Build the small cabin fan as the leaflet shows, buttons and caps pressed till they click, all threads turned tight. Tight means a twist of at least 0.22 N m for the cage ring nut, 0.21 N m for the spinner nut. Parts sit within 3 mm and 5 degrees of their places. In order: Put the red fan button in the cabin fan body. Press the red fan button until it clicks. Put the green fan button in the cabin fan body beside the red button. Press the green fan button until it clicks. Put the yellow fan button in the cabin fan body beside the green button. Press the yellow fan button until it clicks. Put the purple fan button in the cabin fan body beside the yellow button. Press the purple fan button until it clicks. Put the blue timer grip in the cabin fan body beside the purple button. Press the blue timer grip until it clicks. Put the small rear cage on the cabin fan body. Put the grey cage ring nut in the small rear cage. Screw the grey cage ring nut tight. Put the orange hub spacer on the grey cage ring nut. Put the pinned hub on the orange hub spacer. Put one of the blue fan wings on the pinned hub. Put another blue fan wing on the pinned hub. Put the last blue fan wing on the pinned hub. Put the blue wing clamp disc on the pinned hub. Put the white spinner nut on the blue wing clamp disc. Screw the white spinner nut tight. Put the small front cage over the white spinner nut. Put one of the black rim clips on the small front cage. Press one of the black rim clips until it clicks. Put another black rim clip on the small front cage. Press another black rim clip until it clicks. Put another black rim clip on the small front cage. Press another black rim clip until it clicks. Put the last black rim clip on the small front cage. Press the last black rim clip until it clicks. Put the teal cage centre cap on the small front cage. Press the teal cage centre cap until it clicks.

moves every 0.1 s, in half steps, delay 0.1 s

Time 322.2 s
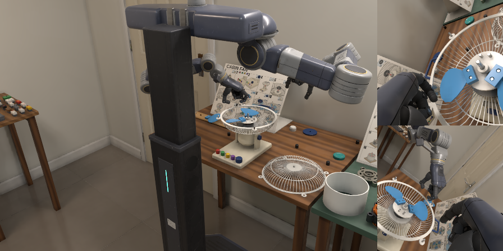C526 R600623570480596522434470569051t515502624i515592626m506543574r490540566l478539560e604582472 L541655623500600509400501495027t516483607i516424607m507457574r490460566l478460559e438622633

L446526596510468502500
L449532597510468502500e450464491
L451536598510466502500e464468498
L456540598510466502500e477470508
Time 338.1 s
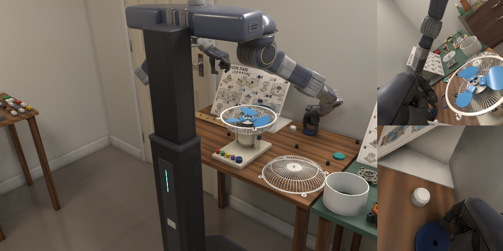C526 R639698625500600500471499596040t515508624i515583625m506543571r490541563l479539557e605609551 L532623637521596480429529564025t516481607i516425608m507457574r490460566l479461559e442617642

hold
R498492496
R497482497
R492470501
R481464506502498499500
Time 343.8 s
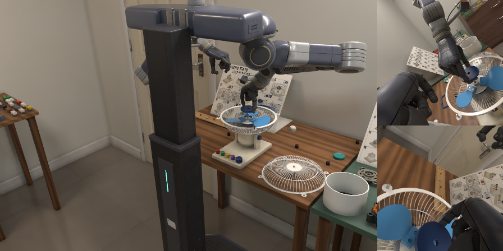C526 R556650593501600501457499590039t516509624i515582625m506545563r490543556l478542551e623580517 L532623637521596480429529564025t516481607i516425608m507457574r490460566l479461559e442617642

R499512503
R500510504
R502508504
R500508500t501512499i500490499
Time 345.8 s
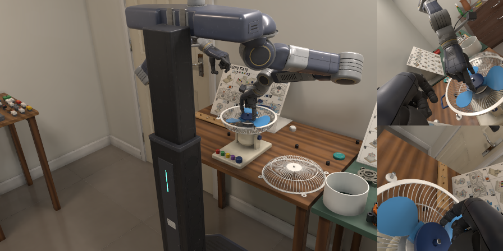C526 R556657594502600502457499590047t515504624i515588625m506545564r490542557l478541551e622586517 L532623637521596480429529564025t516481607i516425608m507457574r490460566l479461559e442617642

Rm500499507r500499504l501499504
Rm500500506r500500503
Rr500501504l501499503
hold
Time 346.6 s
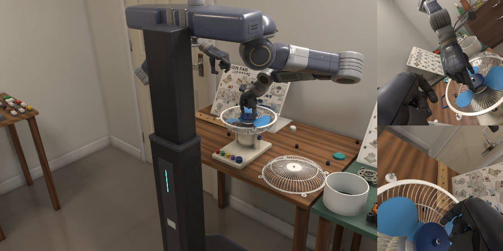C526 R556654594502600502457499590046t515505624i515589625m506543574r490541566l479539559e623584518 L532623637521596480429529564025t516481607i516425608m507457574r490460566l479461559e442617642

R497474499
R497484499
hold
hold
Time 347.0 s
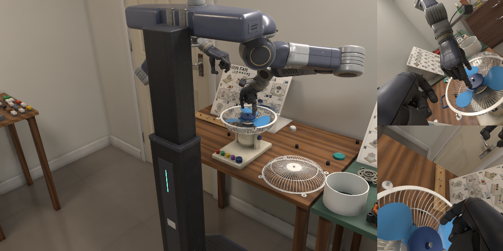C526 R556651594502600502457499590046t515505624i515589625m506543574r490541566l479539559e623581518 L532623637521596480429529564025t516481607i516425608m507457574r490460566l479461559e442617642

hold
Rt500498500i501503500m500500504
Rt500493500i504508500m499505522
Rt500487500i506510500m498527543
Rt500486499i506510500m499552544
Ri505506500m500555527
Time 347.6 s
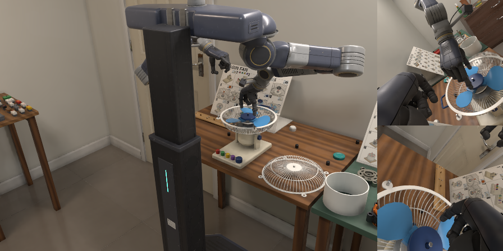C526 R556651594502600502457499590068t515494625i519598625m504557610r490541566l479539559e623581518 L532623637521596480429529564025t516481607i516425608m507457574r490460566l479461559e442617642

Rt500496499i503506499m502533507
Rm502516500
hold
R499496498t500503501i500496501m500496500
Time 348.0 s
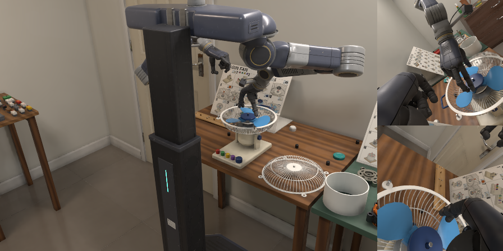C526 R556651594502600502457499590096t515488623i523604625m506604626r490541566l479539559e623581518 L532623637521596480429529564025t516481607i516425608m507457574r490460566l479461559e442617642

R502482505500504500500t500511501i500488500m500489499
R512468517500508500500t500511501m500489499
R532468534500512500500t500512500i501493499m500488500
R556474548501516502500t500511500i501491500m500487501
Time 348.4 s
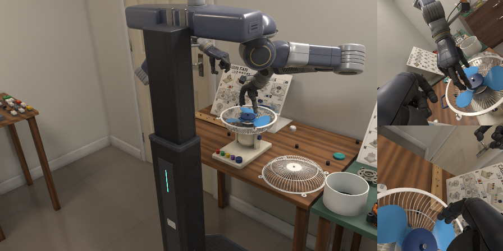C526 R558646596502600502461499592079t515499625i523592625m506594625r490541566l479539559e624577520 L532623637521596480429529564025t516481607i516425608m507457574r490460566l479461559e442617642

R580490548499518503500t500512500i500488500m500488500e504460498
R598506540498520501500t500512500i500489500m500488500e502468490
R607520529500522500500t500511500i500491500m500495500e500482485
R608530522500522500500t500503500i500495500m500495500
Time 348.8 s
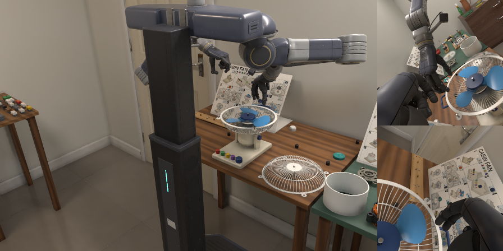C526 R580646608501600501476500597048t515515625i524579626m506578625r490541566l479539559e624570518 L532623637521596480429529564025t516481607i516425608m507457574r490460566l479461559e442618642

R605542519500520500500t500502500i500497500m500498500
R599552522500518500500i500498500
R593560527500518500500t500506499i500496499m500496499r500500498l500501499e499530513
R584564533502516499500t500501500i500499500m500499500r500499500l500501500e498536529
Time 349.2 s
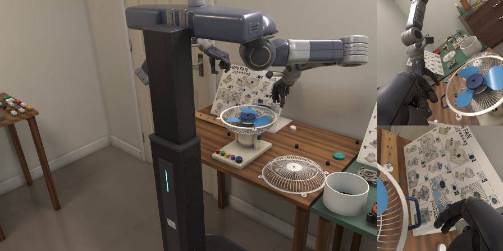C526 R600656613500600500489500599044t515517625i524575626m506576625r490541566l479539559e624575519 L532623637521596480429529564025t516481607i516425608m507457574r490460566l479461559e442617642

R575570541502514499500t500501500i500501500m500501500l500500501e495546544
R563572549500514500500
R547568552500514500500m500501500
R533562551502512499500
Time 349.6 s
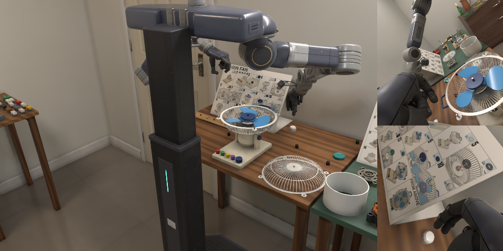C526 R616673624500600500502500600042t515518624i524575625m506576625r490540566l479539560e622586529 L532623637521596480429529564025t516481607i516425608m507457574r490460566l479461559e442617642

R520556546502508499500
R510546537499506498500
R503536527499506498500e483524540
R501528517502504499500e486518528
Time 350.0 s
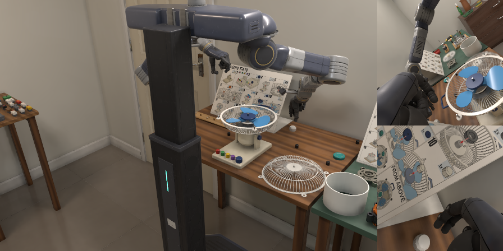C526 R620683632500600499506501600042t515518624i524575625m506576625r490540566l479539560e618595539 L532623637521596480429529564025t516481607i516425608m507457574r490460566l479461559e442617642

R501516506
hold
hold
hold
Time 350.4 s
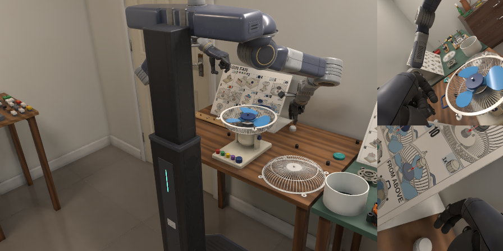C526 R620686634500600500508500600042t515518624i524575625m506576625r490540566l479539560e617596540 L532623637521596480429529564025t516481607i516425608m507457574r490460566l479461559e442617642

hold
R497512499
R496526500
R495534498
R497536497
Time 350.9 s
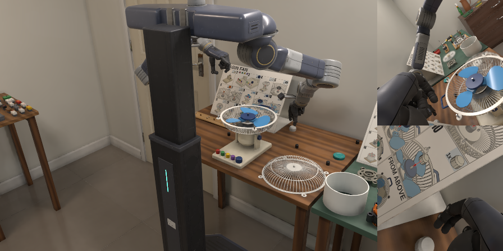C526 R620691634500600500508500600042t515518624i524575625m506576625r490540566l479539560e615600541 L532623637521596480429529564025t516481607i516425608m507457574r490460566l479461559e442617642

R497530497
R497522499t500504500i500496500m500496500
R499514498t500505500i500495500m500495500
R499508498t500505500i500495500m500495500
